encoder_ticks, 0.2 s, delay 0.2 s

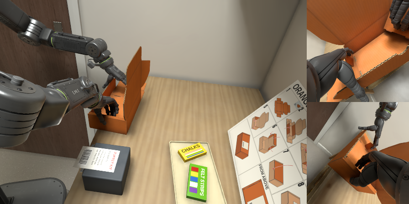R joints 69 30 -110 98 31 -35 29, 481 -28 899, 23 -13 -96, 41 91 -3, 35, tips 13 16 104, 18 63 105, 4 63 105, -11 60 103, -23 62 92. L joints 23 32 -37 89 42 -54 8, 532 159 887, -8 -12 -99, -92 39 3, 81, tips 2 23 96, 18 -110 90, 3 -111 91, -12 -111 87, -26 -104 71. Torso joints 863. Base. Camera 482 -645 1442, 21 77 -60, 97 -21 7
2833,2394,799,3167,2403,1650,2381,35,13,16,104,18,63,105,4,63,105,-11,60,103,-23,62,92,2311,2411,1632,3056,2524,1433,2145,81,2,23,96,18,-110,90,3,-111,91,-12,-111,87,-26,-104,71,863,0,0,2048

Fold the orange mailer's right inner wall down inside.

2801,2387,798,3113,2369,1699,2379,27,14,20,104,18,59,105,4,61,105,-11,57,103,-23,59,92,2314,2409,1632,3050,2529,1430,2143,81,-1,20,97,17,-110,90,-2,-112,90,-7,-107,90,-26,-105,69,863,0,0,2048
